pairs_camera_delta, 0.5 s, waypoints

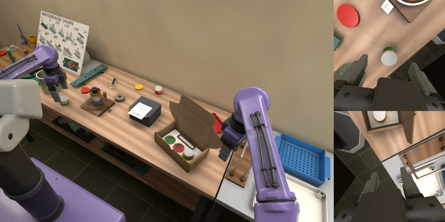R 199 130 635, -6 72 69, 74 -43 52, 49. L -530 -91 990, -6 73 68, 4 69 -73, 94. Base. Camera 721, 6 -72 -69

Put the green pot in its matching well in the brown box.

R: rotation rx=-0.1 ry=+0.1 rz=-0.1 | L: position x=-4 y=+20 z=+19 grip=-42
